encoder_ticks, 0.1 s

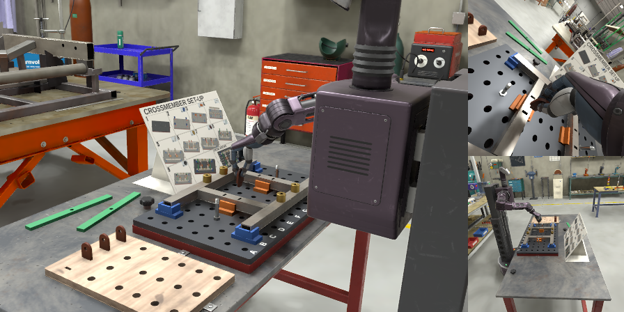R joints 85 79 -100 122 47 -53 60, 464 -294 138, 4 0 -100, 100 -1 4, 1, tips 13 32 105, 20 45 106, 5 46 105, -9 36 47, -18 35 42. Torso joints 695. Base. Camera -189 789 588, 50 -81 -31, -84 -54 3
3013,2943,909,3435,2579,1444,2729,1,13,32,105,20,45,106,5,46,105,-9,36,47,-18,35,42,695,0,0,2048

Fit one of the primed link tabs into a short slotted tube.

2979,2937,899,3422,2535,1472,2755,0,14,47,99,18,37,102,5,39,102,-9,36,46,-18,34,43,695,0,0,2048
